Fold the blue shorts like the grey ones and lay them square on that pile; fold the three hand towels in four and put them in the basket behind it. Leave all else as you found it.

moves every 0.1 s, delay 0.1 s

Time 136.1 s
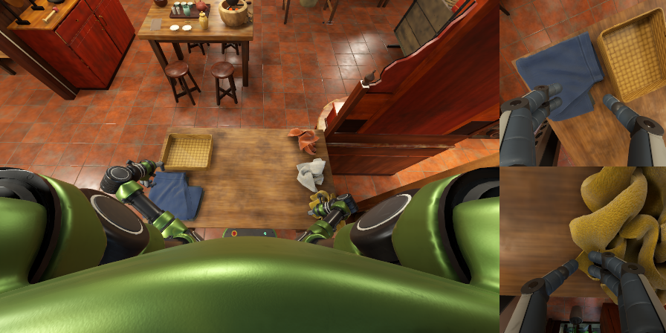C566 R595744285501600501599499513012t500486646i512516647m488514647e550651240 L389684319488598516550492586060t500539646i512462647m488462647e451651240 E500566

Rt500505500i500495500m500495500
Rt500505500i500495500m500495500
Rt500505500i500495500m500495500
Rt500505500i500495500m500495500
Rt500506500i500495500m500495500
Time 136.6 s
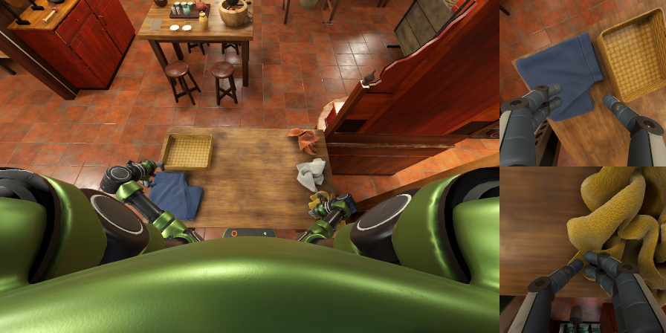C566 R595744285501600501599499513000t500494646i512509646m488506647e550651241 L389684319488598516550492586060t500539646i512462647m488462647e451651240 E500566

Rt500505500i500495500m500494500
R499502499i500495500
Ri500495500
Ri500495500
Ri500495500
Rt500507497i500497499m500493497
Rt500520489i500487493m500483492
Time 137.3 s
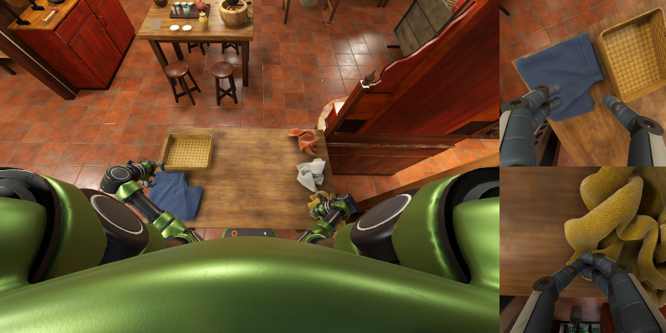C566 R595744285501600501599499513000t500495647i512505647m488504648e550651241 L389684319488598516550492586060t500539646i512462647m488462647e451651240 E500566

Rt500530479i500478487m500475485
Rt500533475i500475485m500471482
Rm500473482
Rt500527480m500477485
Rt500519485i500484490m500484489
